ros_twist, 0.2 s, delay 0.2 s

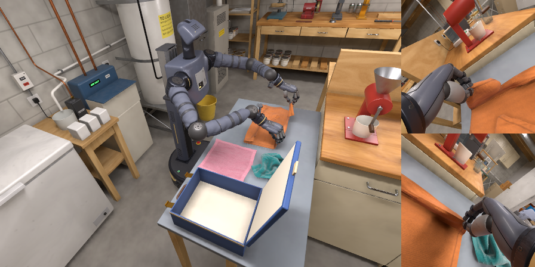R 659 -179 61, 28 0 -96, 96 -1 28, 0, tips 16 40 123, 21 55 125, 4 56 125, -13 52 121, -28 53 109. L 679 132 119, 28 0 -96, -96 1 -28, 0, tips 16 -41 123, 21 -56 125, 4 -56 125, -12 -52 121, -28 -53 109. Base. Camera 712 -1103 854, -39 66 -64, 89 44 -9

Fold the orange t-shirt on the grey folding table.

right_twist: {linear: {x: -0.016, y: -0.002, z: 0.003}, angular: {x: 0.00, y: -0.04, z: 0.00}}
right_gripper: {position: 0.000}
right_thumb: {thumb_x: 0.000, thumb_y: 0.000, thumb_z: 0.000}
right_index: {index_x: 0.000, index_y: 0.000, index_z: 0.000}
right_middle: {middle_x: 0.000, middle_y: 0.000, middle_z: 0.000}
right_ring: {ring_x: 0.000, ring_y: 0.000, ring_z: 0.000}
right_little: {little_x: 0.000, little_y: 0.000, little_z: 0.000}
left_twist: {linear: {x: -0.032, y: 0.000, z: 0.009}, angular: {x: -0.02, y: -0.07, z: 0.00}}
left_gripper: {position: 0.000}
left_thumb: {thumb_x: 0.000, thumb_y: 0.000, thumb_z: 0.000}
left_index: {index_x: 0.000, index_y: 0.000, index_z: 0.000}
left_middle: {middle_x: 0.000, middle_y: 0.000, middle_z: 0.000}
left_ring: {ring_x: 0.000, ring_y: 0.000, ring_z: 0.000}
left_little: {little_x: 0.000, little_y: 0.000, little_z: 0.000}
cmd_vel: {linear: {x: 0.000, y: 0.000}, angular: {z: 0.00}}
